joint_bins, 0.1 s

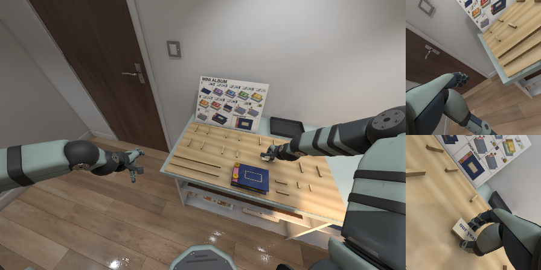R joints 131 31 0 105 14 16 -12, 529 -376 29, 0 0 -100, 94 -34 0, 28, tips 12 19 104, 20 59 106, 5 60 105, -8 34 49. L joints 136 54 43 131 56 19 -21, 458 247 117, -1 1 -100, -100 -1 1, 81, tips 13 25 94, 18 -104 95, 4 -105 96, -11 -105 93. Torso joints 680. Base. Camera 136 -5 615, 71 -4 -71, -6 -100 0

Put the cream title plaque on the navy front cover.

137 129 128 131 132 123 127 43 128 128 128 128 128 128 128 128 128 128 128 128 128 128 128 128 128 128 128 255 128 128 128 128 128 128 128 128 128 128 128 128 127 128 128 128
